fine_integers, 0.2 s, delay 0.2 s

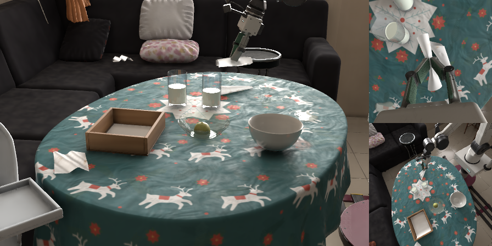R 657 -103 864, 37 4 -93, 26 -96 6, 3. Camera 655 1503 1268, 10 -92 -38, -99 -11 1
65731,-10255,86440,30465,4243,5861,275

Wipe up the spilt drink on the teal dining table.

55171,-6442,84490,30756,3684,5500,0
